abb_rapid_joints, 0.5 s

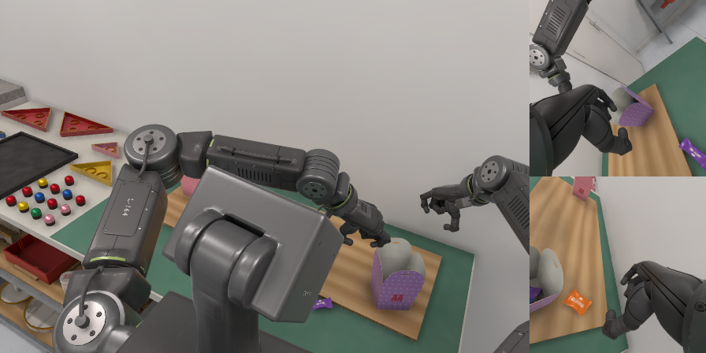R joints 109 34 -107 60 124 -61 -29, 658 -188 155, -2 0 -100, 66 75 -1, 31, tips 13 9 91, 13 70 91, 5 37 62, -9 34 55, -18 33 50. L joints 112 25 -95 105 93 -52 9, 480 -60 174, 21 2 -98, -30 95 -4, 20, tips 14 -17 91, 14 -61 92, 5 -37 62, -8 -34 55, -18 -33 50. Torso joints 594. Base. Camera -156 -120 734, 76 33 -56, 43 -90 5
T_ROB_R: MoveAbsJ [109.1,34.4,-106.7,60.1,123.7,-60.6,-28.8], vmax, fine, tool0;
T_ROB_R: g_MoveTo 31.4;
T_ROB_R: Set_thumb [12.8,9.1,90.9];
T_ROB_R: Set_index [12.8,69.6,91.3];
T_ROB_R: Set_middle [5.2,36.6,62.4];
T_ROB_R: Set_ring [-8.5,33.9,55.4];
T_ROB_R: Set_little [-17.6,33.1,50.0];
T_ROB_L: MoveAbsJ [112.3,24.9,-94.9,104.9,92.9,-51.7,9.0], vmax, fine, tool0;
T_ROB_L: g_MoveTo 19.6;
T_ROB_L: Set_thumb [13.6,-16.9,90.8];
T_ROB_L: Set_index [13.9,-61.4,91.7];
T_ROB_L: Set_middle [5.4,-36.8,62.1];
T_ROB_L: Set_ring [-8.0,-33.9,55.1];
T_ROB_L: Set_little [-17.6,-33.0,49.7];
Set_torso [593.5];
Set_base [0.0,0.0,0.0];

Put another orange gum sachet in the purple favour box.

T_ROB_R: MoveAbsJ [105.0,32.5,-105.1,53.0,126.7,-62.6,-31.1], vmax, fine, tool0;
T_ROB_R: g_MoveTo 31.7;
T_ROB_R: Set_thumb [12.9,9.0,90.8];
T_ROB_R: Set_index [12.5,69.9,91.0];
T_ROB_R: Set_middle [5.2,36.1,62.4];
T_ROB_R: Set_ring [-8.6,33.9,55.3];
T_ROB_R: Set_little [-17.4,33.1,50.2];
T_ROB_L: MoveAbsJ [119.8,26.3,-100.0,116.3,80.1,-57.6,46.8], vmax, fine, tool0;
T_ROB_L: g_MoveTo 19.7;
T_ROB_L: Set_thumb [13.4,-16.3,91.3];
T_ROB_L: Set_index [13.9,-61.5,91.6];
T_ROB_L: Set_middle [5.4,-37.1,62.3];
T_ROB_L: Set_ring [-8.1,-34.0,54.6];
T_ROB_L: Set_little [-17.2,-32.7,50.1];
Set_torso [594.5];
Set_base [0.0,0.1,0.0];
